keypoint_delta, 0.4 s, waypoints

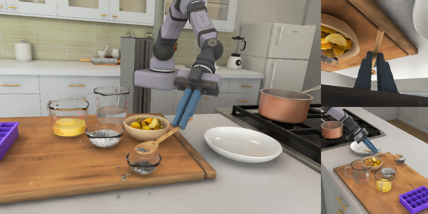R 66 218 615, -36 70 -61, 86 0 -51, 10. Camera 303, 2 27 96, 100 -6 0

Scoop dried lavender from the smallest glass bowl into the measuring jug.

R503484508491486491471485499
